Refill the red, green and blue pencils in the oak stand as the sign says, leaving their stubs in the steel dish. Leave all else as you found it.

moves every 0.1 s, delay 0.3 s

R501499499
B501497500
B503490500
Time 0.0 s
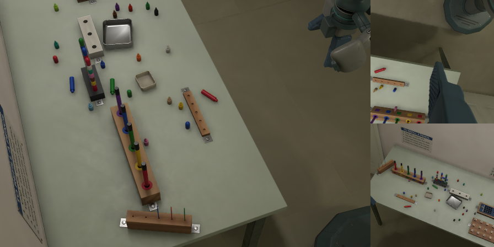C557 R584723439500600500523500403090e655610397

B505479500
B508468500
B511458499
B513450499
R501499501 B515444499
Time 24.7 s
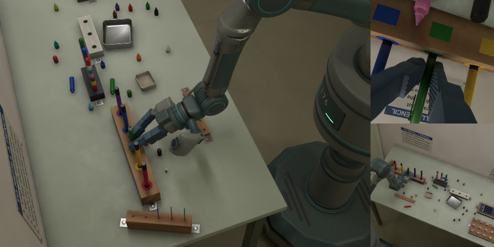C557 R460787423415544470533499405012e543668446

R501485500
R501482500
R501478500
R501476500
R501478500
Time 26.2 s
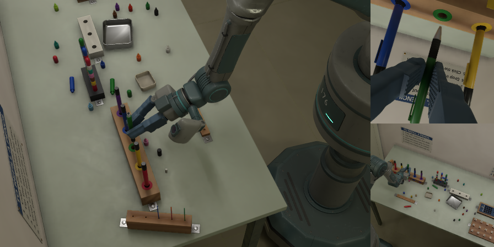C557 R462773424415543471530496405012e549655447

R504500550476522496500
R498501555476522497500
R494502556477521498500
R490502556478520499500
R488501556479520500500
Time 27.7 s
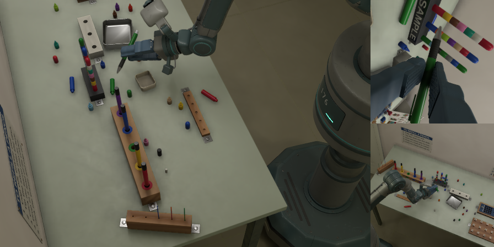C557 R451776500408535515462410478012e545664481

R464510536484514506500
R462511530486513506500
R465510522489511505500
R471508514491508503500
R481504507495505502500
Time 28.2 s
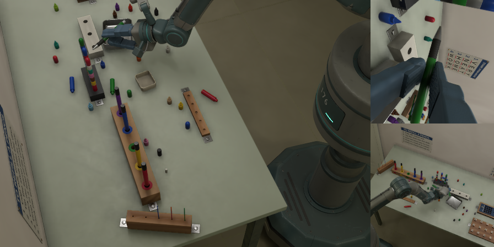C557 R434782523410533528471406518012e541677489

R489502503497502501500
R495500500499501501500
hold
hold
hold
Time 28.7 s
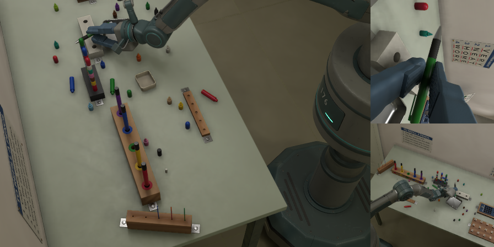C557 R422786530412533534478408532012e538691490

hold
R501499498
R501498498
hold
hold
hold
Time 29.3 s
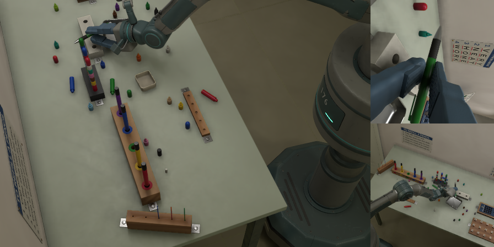C557 R422787530412532534478408532012e538691490

R501497500497501501500
R501496501493502503500
R501494504487504506500
R500493506482506509500
R501492510475508512500
R502492513471510515500
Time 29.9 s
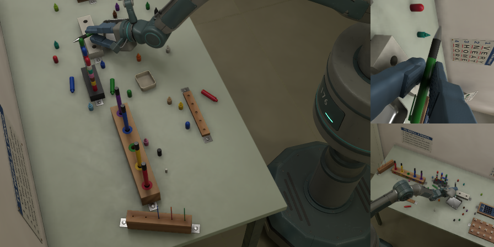C557 R422786530412532534482410538012e538691490

R504493515469510515500
R504495514471509514500
R505497513476507512500
R505498510481506510500
R504499507487504507500
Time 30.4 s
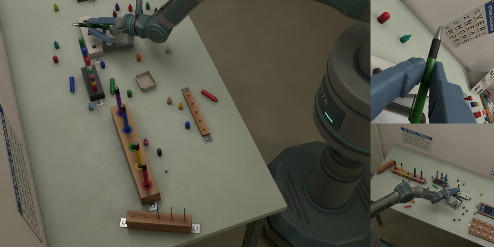C557 R422783536410527534510437577012e539692494

R503498504492502504500
hold
hold
R501498500500501500500
hold
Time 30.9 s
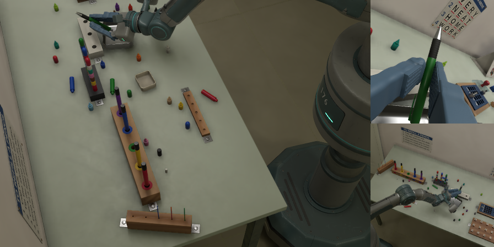C557 R424783541409523534524462589012e539694497

R501498499
R502498499500499500500
R502496499503498499500
R502493498508496497500
R502489495515492494500
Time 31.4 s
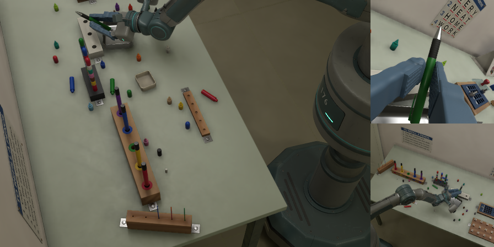C557 R424783541409523535524462589012e539694497

R504486492522488491500
R509484485529484489500
R513483477533481489500
R519485468534480490500
R523487461533480491500
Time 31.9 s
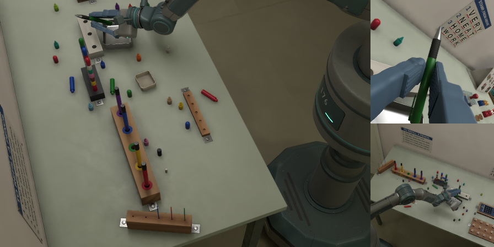C557 R425779538407525528507439579012e541689498

R526491455531482493500
R528493452528483494500
R529496450526484495500
R529497449524484496500
R528498448523485497500
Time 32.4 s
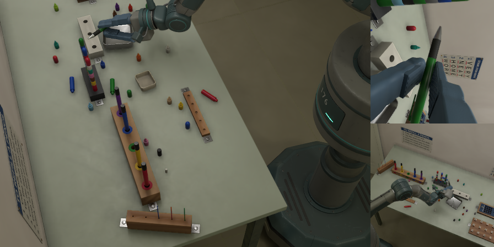C557 R435773520406530513474408528012e544674495

R527498448522485498500
R526497447523485498500
R526497447523485499500
R525498446523485499500
R523498446522484499500
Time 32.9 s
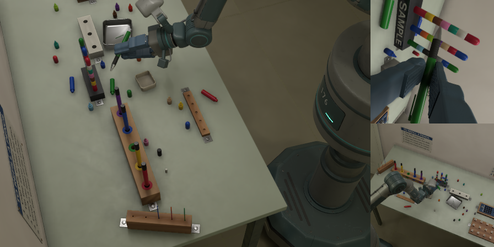C557 R449772494406534502466408479012e546663484

R521498446522484500500
R520497446523484501500
R519498445523484501500
R518498445523483501500
R515498445524482502500
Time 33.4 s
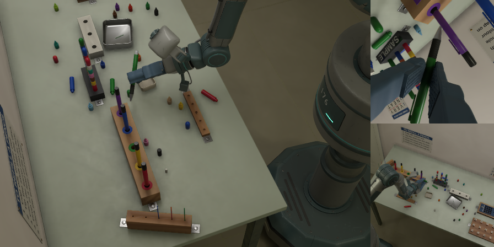C557 R460771466408537491477427435012e547656471

R511499445525481503500
R504501448526480504500
R497503453526480505500
R491504464523482505500
R488504475519485504500
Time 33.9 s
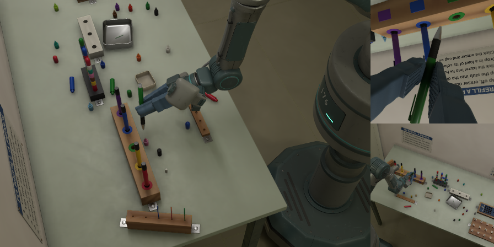C557 R467771438411541481504464407012e550653454

R489503486513489503500
R492502494507494502500
R496500499503497501500
R499499500
hold
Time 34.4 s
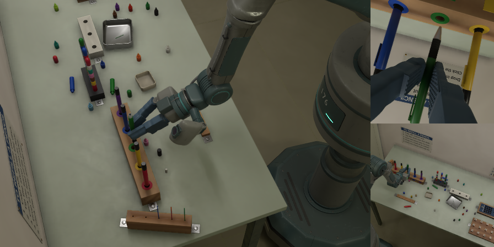C557 R461774423414543472531499405012e549656446

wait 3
R501499501
hold
R501499501
hold
hold
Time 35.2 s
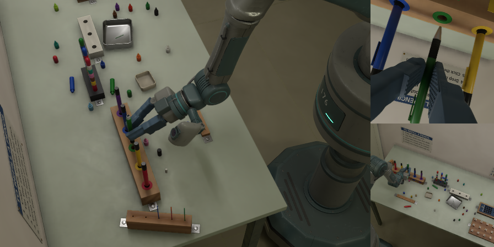C557 R460774423415543471532500405012e548656447

R501503500
R502508500
R501511500
R501512500
R501514501
R501515501
R501514500
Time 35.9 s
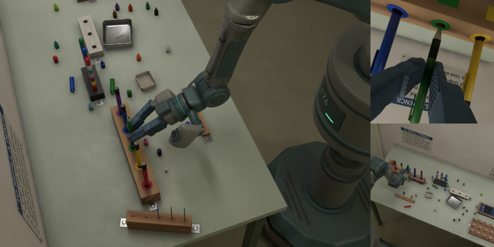C557 R461777423415543471532500405012e547659447

R501514500
R501512500
R501512500
R501508500
R501506500
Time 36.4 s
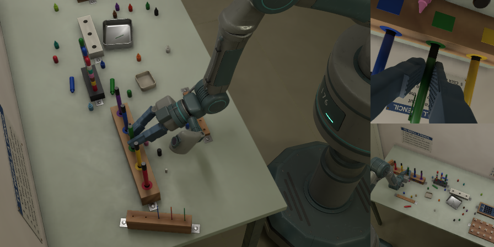C557 R461785423415543471532500405012e544666446

R501506500
hold
R501502500
R501499500
hold
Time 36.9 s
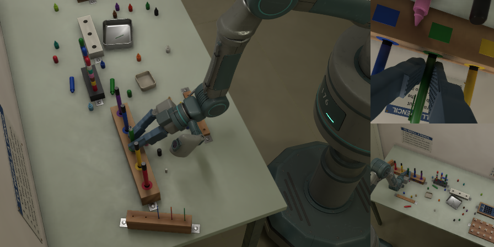C557 R461788423414542471532500405012e542669446

R502498500
hold
hold
R502498501500500499513
hold
hold
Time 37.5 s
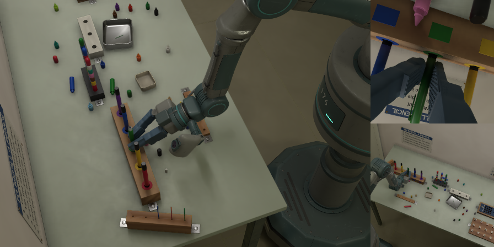C557 R460788423414543471532500405012e542668446

hold
R501499499
R502498498
R505498498
R509496500
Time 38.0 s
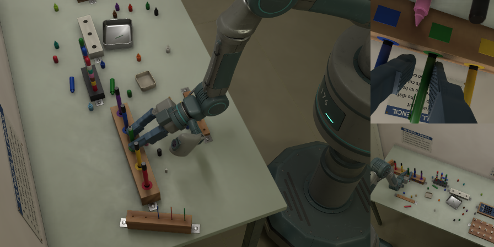C557 R461788423415544471532500405025e543667446

R514496503
R520495507
R523493506500500500486
R524490502
R522486491
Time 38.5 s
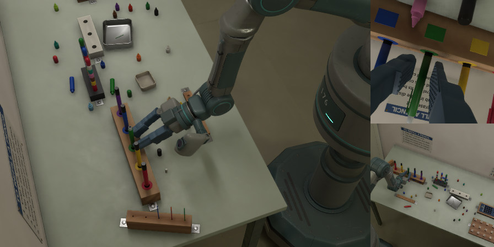C557 R465787423415544471532500405025e543666445

R520481478500500499500
R520478465501500498500
R522478456501500497500
R524480452501499497500
R524481450501499497500
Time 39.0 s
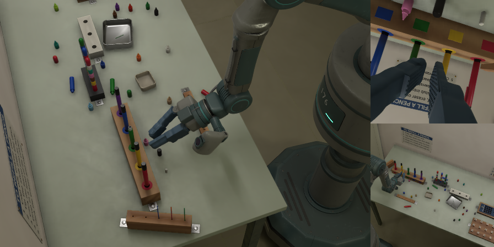C557 R476780419415545471532499405011e548659442

R524481450501500497500
R524482450501500496500
R522484450501500496500
R520486451501500497500
R516490456501499497500
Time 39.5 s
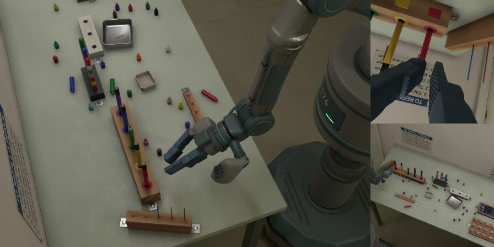C557 R488770393418550473532500405011e563647425

R509495464
R502500475
R498503486500500499500
R497503494
hold
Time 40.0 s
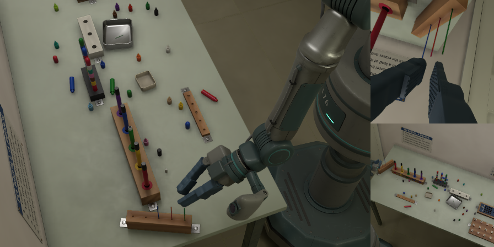C557 R494766370421555474532500405011e575643413

R500499501
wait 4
R500498502
hold
hold
hold
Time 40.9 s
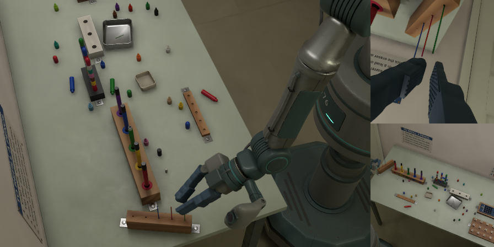C557 R493768368421556474532500405011e575645410

R501505502
R500512503
R500517503500499500500
R500518503
R501515503
R501510503
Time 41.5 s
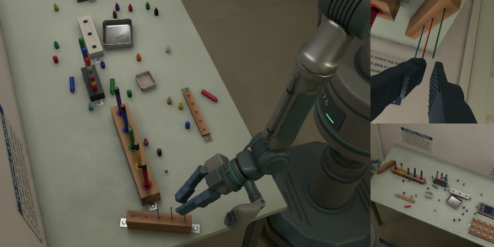C557 R493770368421556474532500405011e574646410

R501504503
R500500503
hold
hold
R501499501499500500489
